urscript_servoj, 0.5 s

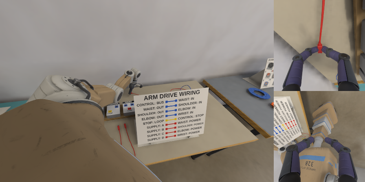R joints 144 47 -125 100 -84 58 -99, 315 -297 1224, -20 36 -91, -57 -80 -19, 28, tips 0 -23 146, 0 22 146. L joints 36 27 13 50 -18 -91 27, 418 576 864, -10 21 -97, -81 -58 -5, 6, tips 0 13 144, 0 -9 144. Torso joints 597. Base. Head 50 44. Camera 70 64 1471, 46 56 -69, 77 -64 0
servoj([2.5052, 0.8226, -2.1749, 1.7467, -1.4638, 1.0062, -1.7263]) # right
rq_move(197) # right
set_thumb([0.000, -0.023, 0.146]) # right
set_index([0.000, 0.022, 0.146]) # right
servoj([0.6278, 0.4739, 0.2335, 0.8740, -0.3180, -1.5953, 0.4726]) # left
rq_move(243) # left
set_thumb([0.000, 0.013, 0.144]) # left
set_index([0.000, -0.009, 0.144]) # left
set_torso([0.597])
set_base([0.000, 0.000, 0.0000])
set_head([0.8737, 0.7595])

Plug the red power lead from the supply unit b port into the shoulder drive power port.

servoj([2.5047, 0.8225, -2.1752, 1.7457, -1.4635, 1.0059, -1.7270]) # right
rq_move(198) # right
servoj([0.4281, 0.3080, 0.4983, 1.3383, -0.0951, -1.5168, 0.7760]) # left
rq_move(255) # left
set_thumb([0.000, -0.017, 0.126]) # left
set_index([0.000, 0.030, 0.115]) # left
set_base([0.000, 0.000, 0.0001])
set_head([0.8711, 0.7599])
